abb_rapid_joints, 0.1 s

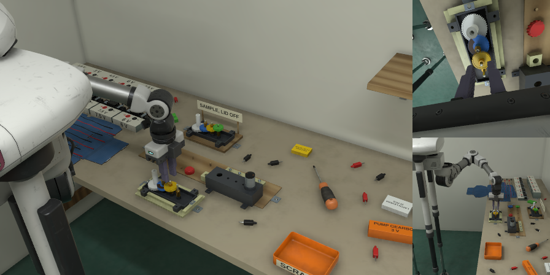R joints -58 107 101 128 82 71 31, 618 -29 86, -1 -1 -100, 99 -13 -1, 23. Torso joints 642. Camera -229 -677 892, 72 44 -55, 49 -87 -6
MoveAbsJ [-57.8,106.9,100.9,127.7,82.0,70.9,30.9], vmax, fine, tool0;
g_MoveTo 22.8;
Set_torso [642.4];

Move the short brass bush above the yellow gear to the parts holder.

MoveAbsJ [-57.6,106.6,101.6,127.6,82.7,70.6,30.7], vmax, fine, tool0;
